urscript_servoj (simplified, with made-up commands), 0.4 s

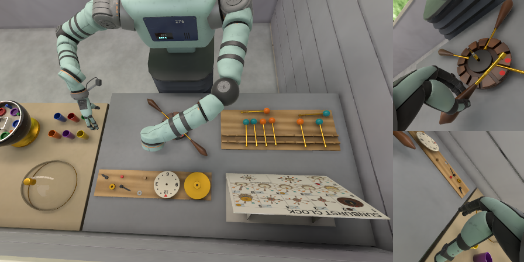R joints -10 61 12 135 71 -81 49, 380 -363 840, 0 -1 -100, 99 11 0, 81, tips 13 -10 103, 18 89 104, 3 90 105. L joints 90 15 -82 62 139 -94 -67, 460 -62 802, 16 9 -98, 89 41 18, 12, tips 13 -27 104, 20 -51 105, 6 -52 106. Torso joints 199. Base. Camera 731 146 1619, -35 -7 -93, -4 100 -6
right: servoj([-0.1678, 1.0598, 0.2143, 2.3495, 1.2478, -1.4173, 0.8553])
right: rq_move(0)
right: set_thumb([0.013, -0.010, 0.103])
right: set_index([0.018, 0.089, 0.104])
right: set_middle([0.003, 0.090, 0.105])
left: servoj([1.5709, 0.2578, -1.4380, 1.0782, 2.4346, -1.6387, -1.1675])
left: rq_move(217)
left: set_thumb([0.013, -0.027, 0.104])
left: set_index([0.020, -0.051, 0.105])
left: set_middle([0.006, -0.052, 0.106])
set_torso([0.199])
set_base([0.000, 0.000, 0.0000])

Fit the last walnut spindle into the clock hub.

right: servoj([-0.1667, 1.0599, 0.2133, 2.3505, 1.2475, -1.4182, 0.8570])
left: servoj([1.5804, 0.1133, -1.4457, 0.8782, 2.3268, -1.4434, -0.9695])
left: rq_move(255)
left: set_thumb([0.014, -0.044, 0.099])
left: set_index([0.019, -0.044, 0.103])
left: set_middle([0.005, -0.042, 0.102])
set_base([0.000, 0.000, -0.0001])
